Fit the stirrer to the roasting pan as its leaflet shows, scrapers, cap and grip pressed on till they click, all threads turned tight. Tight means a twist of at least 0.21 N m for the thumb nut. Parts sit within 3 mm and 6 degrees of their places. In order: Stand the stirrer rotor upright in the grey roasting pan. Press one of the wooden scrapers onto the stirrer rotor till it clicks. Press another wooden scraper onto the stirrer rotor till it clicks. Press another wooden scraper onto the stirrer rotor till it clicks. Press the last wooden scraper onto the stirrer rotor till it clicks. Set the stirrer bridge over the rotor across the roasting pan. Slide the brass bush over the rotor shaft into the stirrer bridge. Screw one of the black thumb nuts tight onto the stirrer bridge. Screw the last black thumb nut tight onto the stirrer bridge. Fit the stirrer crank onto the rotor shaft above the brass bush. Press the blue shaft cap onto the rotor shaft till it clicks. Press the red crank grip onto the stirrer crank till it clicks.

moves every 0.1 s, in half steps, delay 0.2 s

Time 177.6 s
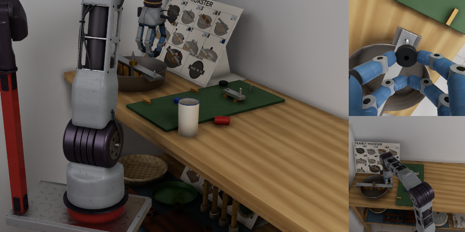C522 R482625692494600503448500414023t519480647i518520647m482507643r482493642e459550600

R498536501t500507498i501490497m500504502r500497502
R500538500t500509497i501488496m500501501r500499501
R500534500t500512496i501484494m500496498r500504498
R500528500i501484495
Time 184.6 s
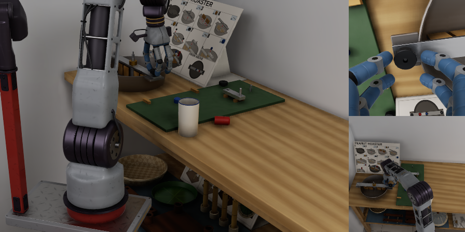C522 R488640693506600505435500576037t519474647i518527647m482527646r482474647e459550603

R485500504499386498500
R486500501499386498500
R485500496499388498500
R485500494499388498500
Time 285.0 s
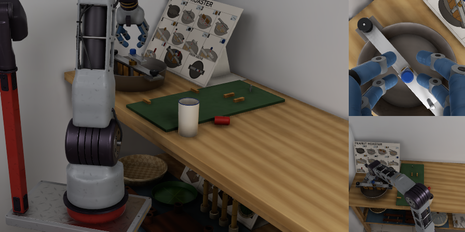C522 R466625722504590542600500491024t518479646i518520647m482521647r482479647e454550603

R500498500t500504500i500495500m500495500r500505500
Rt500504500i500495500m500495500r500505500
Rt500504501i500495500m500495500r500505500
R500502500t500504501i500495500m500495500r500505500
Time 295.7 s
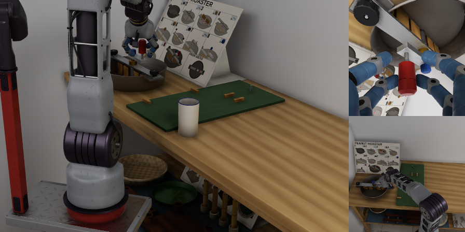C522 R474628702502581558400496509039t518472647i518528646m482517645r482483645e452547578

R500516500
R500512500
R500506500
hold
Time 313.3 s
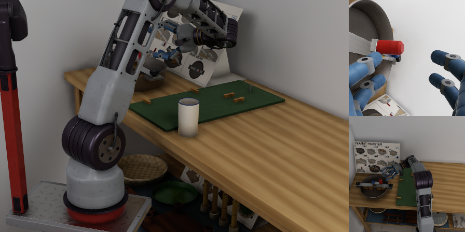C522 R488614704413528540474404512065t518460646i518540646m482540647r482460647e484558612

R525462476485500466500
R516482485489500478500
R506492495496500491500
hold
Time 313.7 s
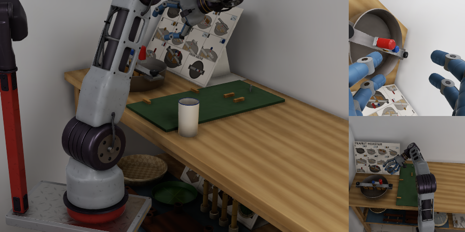C522 R494603698422552536453415522064t518460646i518540646m482541647r482460647e479555606

hold
R500502500
hold
hold
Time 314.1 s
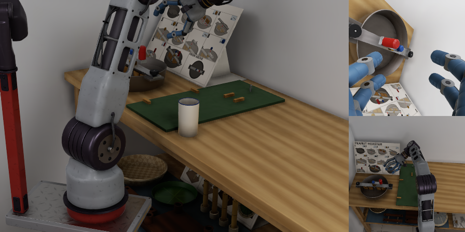C522 R495603697425556535449417523064t518460646i518540646m482541647r482460647e479555606

R498502501
hold
hold
hold
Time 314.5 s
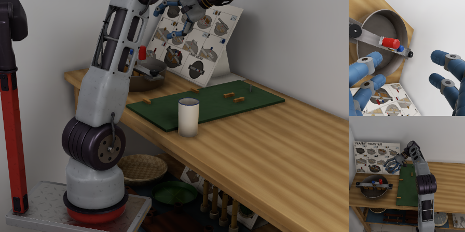C522 R495603698425556535449417523064t518460646i518540646m482541647r482460647e479555606

hold
hold
hold
hold
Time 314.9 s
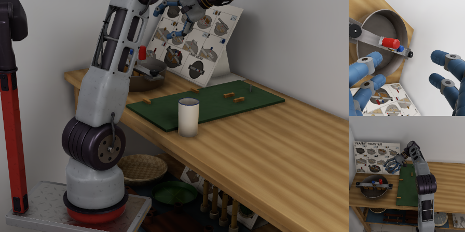C522 R495603698425556535449417523064t518460646i518540646m482541647r482460647e479555606

hold
hold
hold
hold
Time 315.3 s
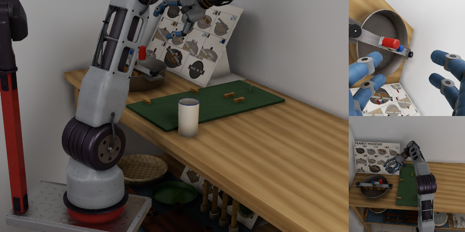C522 R495603698425556535449417523064t518460646i518540646m482541647r482460647e479555606

done
